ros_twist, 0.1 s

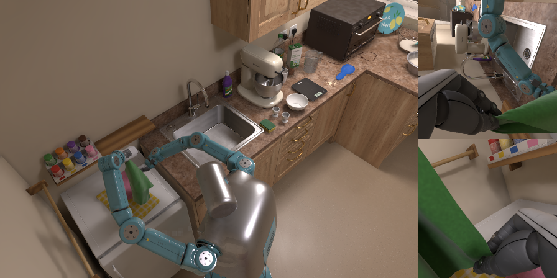R 646 -39 979, -24 85 -47, 96 27 0, 0, tips 14 38 126, 19 51 126, 5 49 125. L 580 -24 1312, 61 -28 -74, 41 91 0, 0, tips 15 -45 125, 25 -50 126, 4 -51 126. Base. Camera -193 579 2399, 32 -58 -75, -91 -41 -6

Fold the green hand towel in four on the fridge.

right_twist: {linear: {x: 0.001, y: -0.034, z: 0.063}, angular: {x: -0.32, y: -0.17, z: 0.13}}
right_gripper: {position: 0.000}
right_thumb: {thumb_x: 0.000, thumb_y: 0.000, thumb_z: 0.000}
right_index: {index_x: 0.000, index_y: 0.000, index_z: 0.000}
right_middle: {middle_x: 0.000, middle_y: 0.000, middle_z: 0.000}
left_twist: {linear: {x: -0.055, y: -0.011, z: -0.018}, angular: {x: 0.00, y: -0.08, z: -0.03}}
left_gripper: {position: 0.000}
left_thumb: {thumb_x: 0.000, thumb_y: 0.000, thumb_z: 0.000}
left_index: {index_x: 0.000, index_y: 0.000, index_z: 0.000}
left_middle: {middle_x: 0.000, middle_y: 0.000, middle_z: 0.000}
cmd_vel: {linear: {x: 0.000, y: 0.000}, angular: {z: 0.00}}
